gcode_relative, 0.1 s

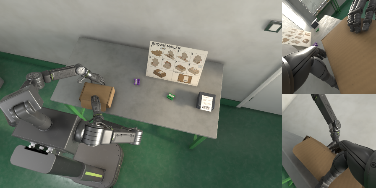R 364 -5 842, 55 40 -73, 68 30 67, 81, tips 11 -25 95, 17 89 104, 2 89 106, -10 90 102, -23 83 88. L 522 20 842, 0 0 -100, -8 100 0, 81, tips 12 10 103, 17 -89 104, 3 -89 105, -11 -90 102, -23 -88 85. Base. Camera -86 -519 2237, 39 12 -91, 24 -97 -3

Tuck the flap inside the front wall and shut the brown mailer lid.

T1 G91 G1 X-0.4 Y-1.3 Z0.8 A0.5 B-1.4 C0.2 S80.6
T1 M100 (middle) 1.2 1.1 -0.4
T2 G91 G1 X0.0 Y0.0 Z0.0 A0.0 B0.0 C0.0 S80.2
